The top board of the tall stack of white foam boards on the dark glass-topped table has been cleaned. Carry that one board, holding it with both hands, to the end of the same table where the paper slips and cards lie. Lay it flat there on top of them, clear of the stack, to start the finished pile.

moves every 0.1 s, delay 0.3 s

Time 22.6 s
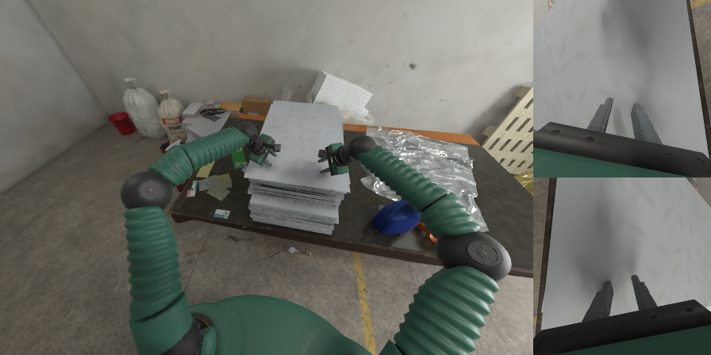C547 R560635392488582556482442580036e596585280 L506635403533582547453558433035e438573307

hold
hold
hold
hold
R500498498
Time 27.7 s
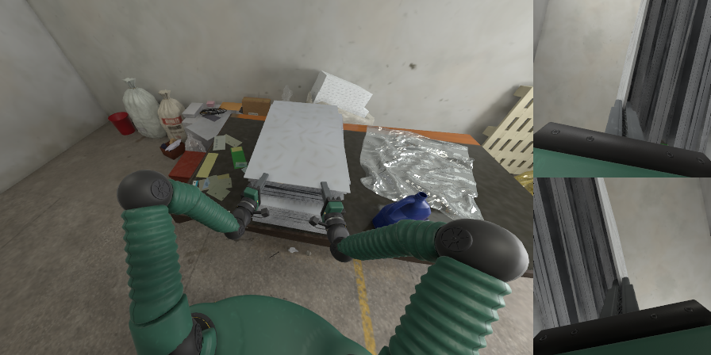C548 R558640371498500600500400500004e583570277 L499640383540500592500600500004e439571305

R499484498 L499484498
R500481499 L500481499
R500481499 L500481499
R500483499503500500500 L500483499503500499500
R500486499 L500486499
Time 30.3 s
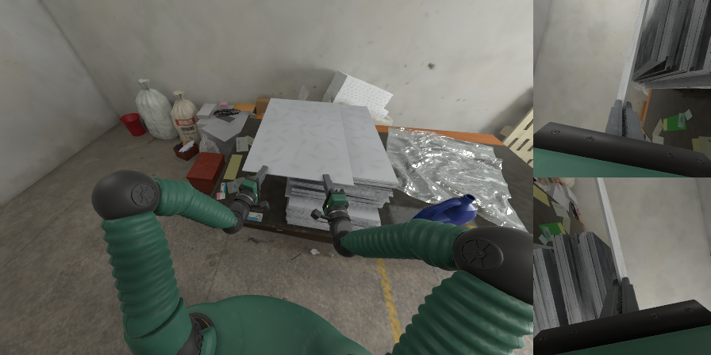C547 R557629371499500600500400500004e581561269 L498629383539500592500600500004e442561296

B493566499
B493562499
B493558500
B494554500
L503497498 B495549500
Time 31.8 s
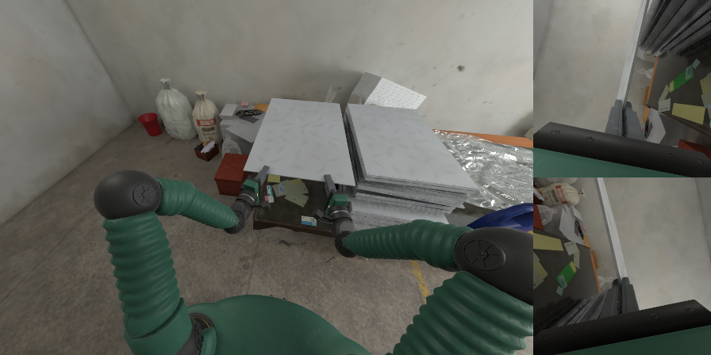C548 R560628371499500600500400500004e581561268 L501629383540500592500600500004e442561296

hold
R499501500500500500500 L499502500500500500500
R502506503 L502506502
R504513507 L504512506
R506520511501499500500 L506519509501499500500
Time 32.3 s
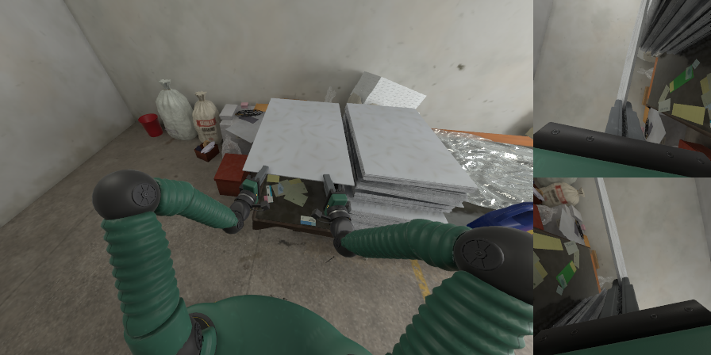C548 R558629371499500600500400500004e578561269 L499629383539500592500600500004e440561296

R507528514500499500500 L506527512500499500500
R506533514 L506533513499499500500
R505537512499500500500 L505537512
R504541511 L504541510
R503545509 L503544508
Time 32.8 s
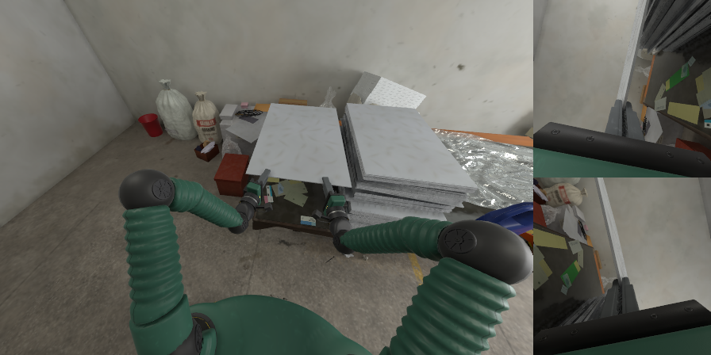C548 R561640377497501600500400501004e583569276 L501640388538501592499600499004e440570304

R502548507499500500500 L502547506499500500500
R501549506 L501548506
R501548505499500500500 L501548506499500500500
R500549505499500500500 L501549506
R501549506 L501548506499499500500
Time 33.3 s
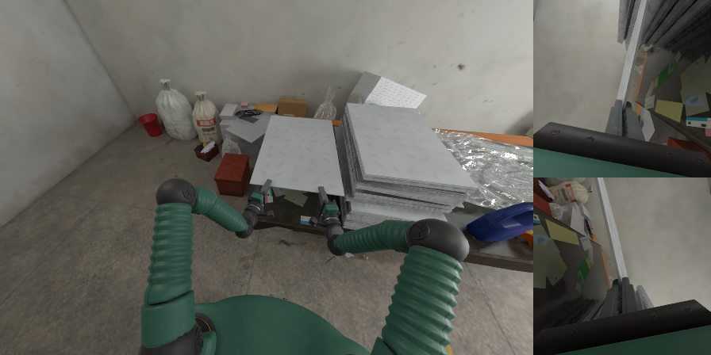C548 R562664383497503600500400503004e588590288 L503664394538503593499600497004e442591318

R502547506499500501500 L502546506
R502545505 L502544505499499500500
R504541503499500500500 L504541504
R505538502 L505538503499499500500
R507534502499500500500 L507533503
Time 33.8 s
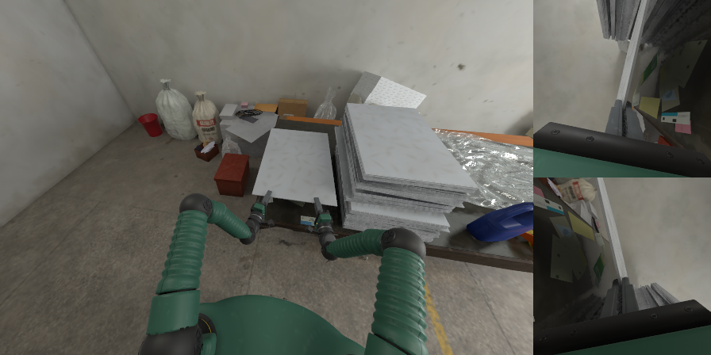C548 R564691387496504600501400504004e588614295 L504691398538504592499600496004e446615324

R510529501 L510529502499499500500
R513523500499500500500 L513523501
R514517500 L514517500499500500500
R514511499499501500500 L515511500
R513507498499501500500 L514507499499500500500
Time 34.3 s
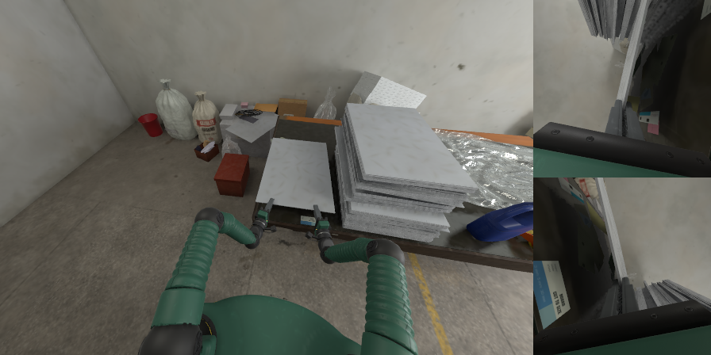C548 R568711389496506600501400506004e586632295 L508711400538507592499600493004e451634323

R510503498499500500500 L510503498499499500500
R506502499499500500500 L506502498499499500500
R503501499 L503501499
R501500499498501500500 L501500499499500500500
hold
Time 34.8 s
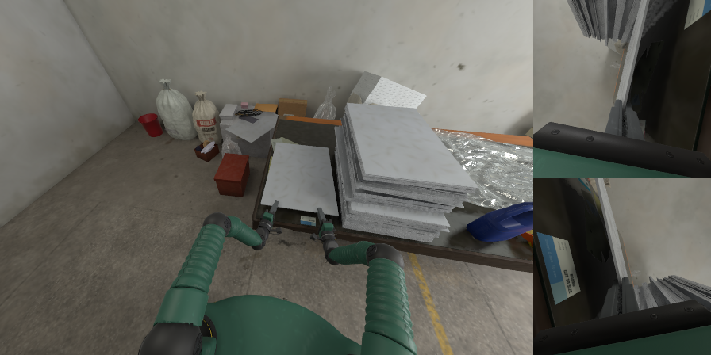C548 R574717390496509600502400509004e587638294 L515717400538509592498600491004e457640322

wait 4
R501499500
hold
hold
R500499500 L500498499498500501500
hold
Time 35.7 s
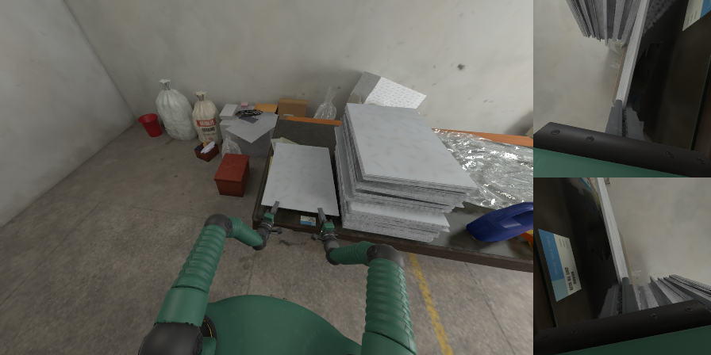C548 R575717390496510599502400510004e587638294 L516717400538509592498600491004e457641322

R500500500498501500540 L500500499498500501540
R500501500495500500540 L500502500495500502540
R499502502491500499540 L500503501492500504540
R499504502487500499533 L500504502488500505533
R499506502483500499500 L500506502485500507500
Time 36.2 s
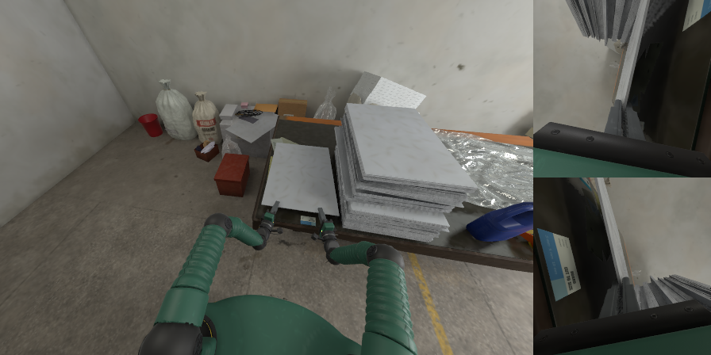C548 R575717390496510599502401510012e587637294 L516717400538510592498599490012e458640322

R499506502481500499500 L500507501483500508500
R499507501481500499500 L501507500483500508500
R499507500481500499500 L501507500483500508500
R499506497481500499500 L500507497483500508500
R498505494482500499500 L499505494483500507500
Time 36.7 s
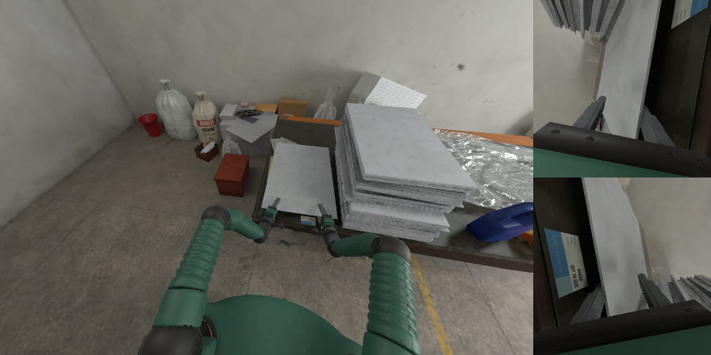C548 R575721391496538593500407538060e586623297 L516721402535537586487593465060e458627324

R497504490483500499500 L499504489484500507500
R496503487484500499500 L498503486485500506500
R496501484485500499500 L497501484486500506500
R496499483486500499500 L496499483487500506500
R495493481488500500500 L496493481489500505500
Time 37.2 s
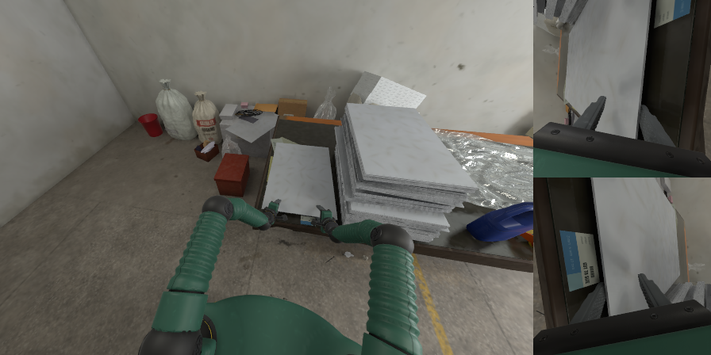C548 R574725389497563578499422563060e581613298 L516725399529563572476578442060e462616324

R496484478491500500500 L496484478492500503500
R495476476494500500500 L495476475495500502500
R494471475496500499500 L494471473497500502500
R494469474497500499500 L494470473497499502500
R495469475498500500500 L495470475
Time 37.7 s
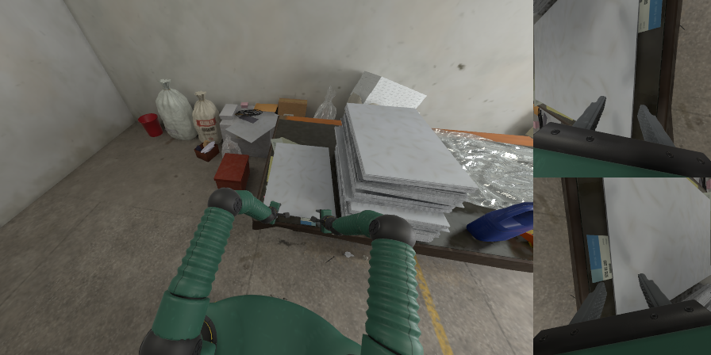C548 R572723380497579561498439579060e576601298 L515723390524579557470562427060e470603320

R496474479498500500500 L496475479498500501500
R497482485 L496482485
R498489492 L497490492
L498495497
hold
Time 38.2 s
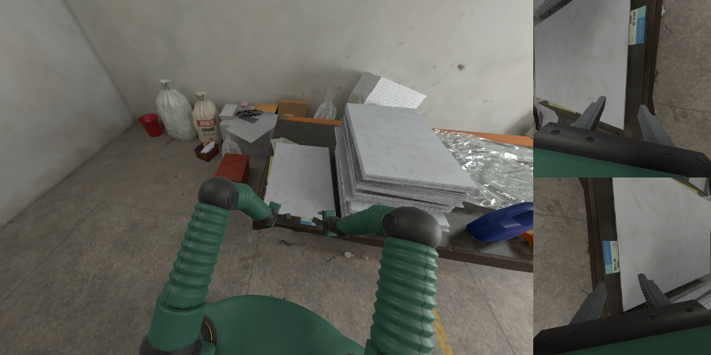C547 R570709367498582557498443582060e573583292 L513709378522582553470558424060e470585314

hold
hold
hold
hold
hold
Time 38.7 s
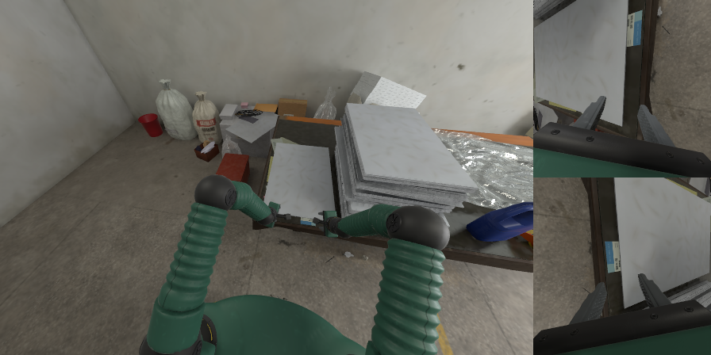C548 R569706365498582557498443582060e573580290 L512706375522582553469557424060e470582312

hold
hold
hold
hold
hold
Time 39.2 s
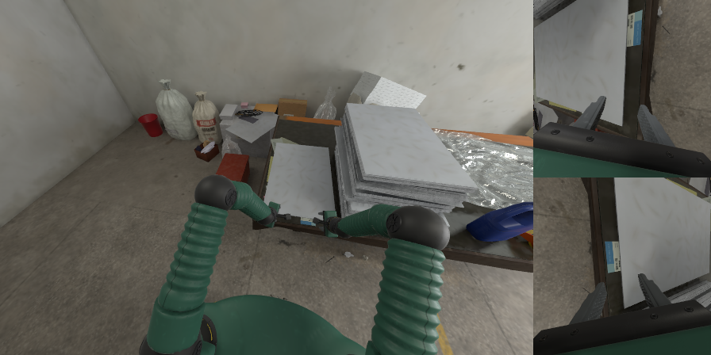C548 R569706365498582557498443582060e573580290 L512706375521582553469557424060e470582312

hold
hold
hold
hold
hold
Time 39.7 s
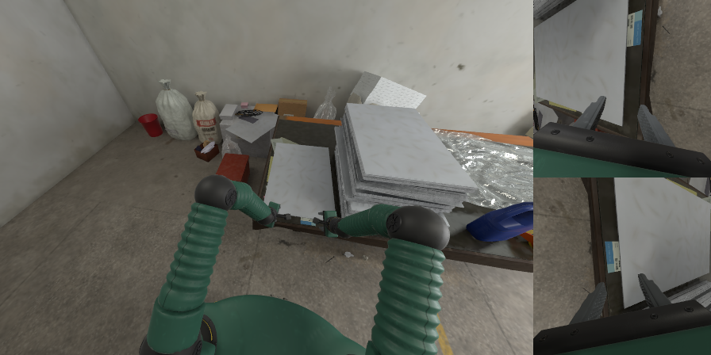C548 R569706365498582557498443582060e573580290 L512706375521582553469557424060e470582312

done
